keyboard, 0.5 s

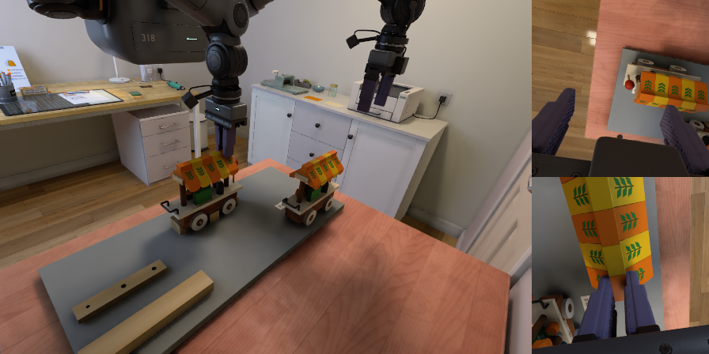R -76 288 606, 0 100 0, -75 0 66, 15. L 286 156 673, 0 100 0, -67 0 -74, 94. Base. Camera 486, 5 51 86, 100 -9 0

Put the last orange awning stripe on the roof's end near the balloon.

R> r1 z12
